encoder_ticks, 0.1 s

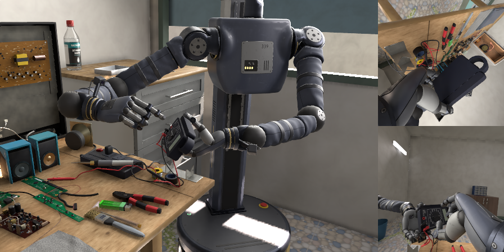R joints -8 59 22 82 142 -81 -49, 431 -422 902, 7 82 -56, 70 36 62, 27, tips 17 25 106, 15 92 127, 6 43 74, -10 40 66, -21 39 59. L joints 41 -11 -66 66 117 -32 94, 419 -352 874, -12 -79 60, 2 60 80, 77, tips 16 -2 126, 21 -95 126, 4 -93 125, -13 -91 121, -27 -91 109. Torso joints 576. Camera 1251 -515 1170, -92 22 -32, 22 98 2
1962,2720,2301,2977,3660,1130,1492,27,17,25,106,15,92,127,6,43,74,-10,40,66,-21,39,59,2512,1920,1292,2799,3377,1685,3114,77,16,-2,126,21,-95,126,4,-93,125,-13,-91,121,-27,-91,109,576

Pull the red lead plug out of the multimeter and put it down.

1881,2712,2359,3021,3658,1176,1560,24,18,27,106,15,86,119,6,43,75,-10,40,67,-21,39,60,2513,1920,1292,2800,3376,1686,3114,63,18,-57,116,21,-68,127,4,-71,122,-13,-89,121,-27,-91,109,576
